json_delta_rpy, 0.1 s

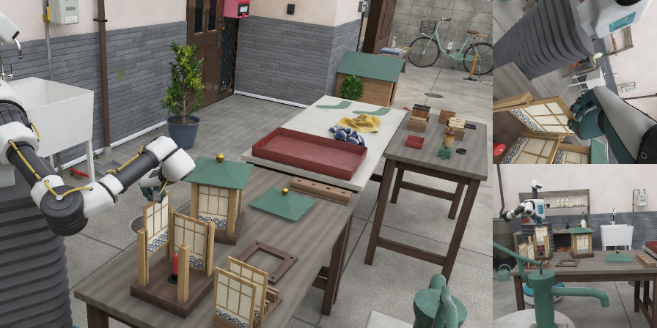R 381 -340 1058, 34 31 -89, -56 83 8, 0, tips 15 38 124, 23 53 125, 4 52 125, -10 38 59, -21 40 54. Base. Camera -142 -1511 1758, 54 74 -40, 83 -56 8

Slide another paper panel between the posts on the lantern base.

{"arm": {"position": {"x": 0.3, "y": 0.1, "z": -17.6}}}
